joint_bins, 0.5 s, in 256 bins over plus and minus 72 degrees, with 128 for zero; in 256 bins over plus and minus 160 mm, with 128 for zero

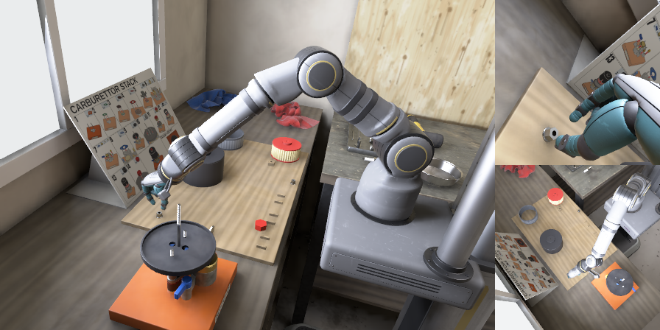R joints -16 49 6 85 -65 34 81, 596 121 877, -3 -16 -99, 97 -23 0, 11, tips 13 22 105, 13 56 105, 5 36 63. Torso joints 586. Base. Camera 209 779 1430, 21 -84 -49, -95 -29 9

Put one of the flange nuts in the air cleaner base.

128 132 127 126 128 128 129 36 128 128 128 128 128 128 128 128 128 128 128 128 128
